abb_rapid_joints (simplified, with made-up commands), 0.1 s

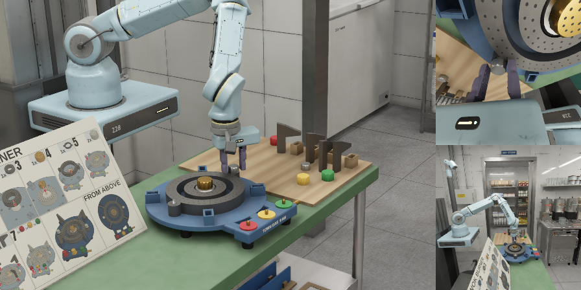R joints -26 64 -54 102 50 61 136, 574 -72 79, 0 0 -100, -54 -84 0, 32. Torso joints 539. Base. Camera 1540 -1277 746, -59 72 -37, 78 62 -4
MoveAbsJ [-26.3,64.3,-53.9,102.4,50.4,61.5,136.3], v10, fine, tool0;
g_MoveTo 32.5;
Set_torso [539.3];
Set_base [0.0,0.0,0.0];

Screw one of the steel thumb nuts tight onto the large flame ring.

MoveAbsJ [-22.6,61.4,-47.9,100.8,46.0,56.5,115.7], v300, fine, tool0;
g_MoveTo 32.0;
Set_base [0.0,0.1,0.0];
